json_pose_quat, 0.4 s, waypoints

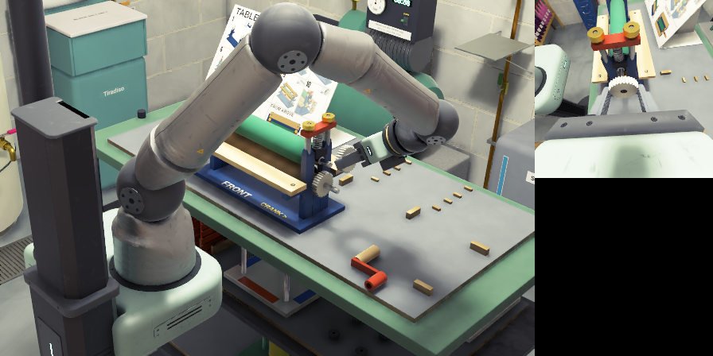R 424 -124 180, -2 77 -63, 100 -1 -3, 48. Base. Camera -645 -963 904, 62 61 -50, 71 -70 2
{"arm": {"position": [0.424, -0.124, 0.180], "rotation": [0.313, -0.646, -0.631, -0.294], "gripper": 0.048}, "base": [0.000, 0.000, 0.000]}

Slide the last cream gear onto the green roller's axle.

{"arm": {"position": [0.418, -0.110, 0.195], "rotation": [0.351, -0.615, -0.611, -0.353], "gripper": 0.038}}
